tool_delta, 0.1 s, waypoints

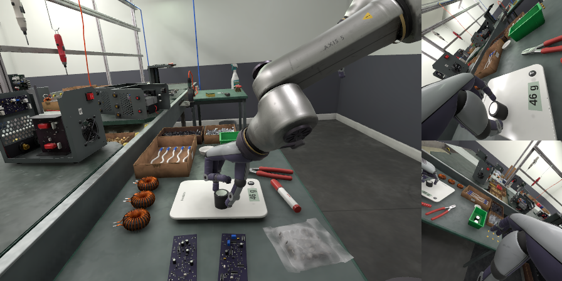R 390 74 864, 0 100 0, -97 0 25, 106, tips 16 -12 136, 28 115 137, 6 116 138, -18 116 134. L 6 287 469, -25 97 0, 58 15 -80, 18, tips 16 -22 137, 25 -82 138, 5 -32 82, -11 -28 74. Camera 339, -2 32 95, 100 6 0

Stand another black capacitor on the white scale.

R500500500 L500500500499500499505t500503500i500499500m500497512r500498510
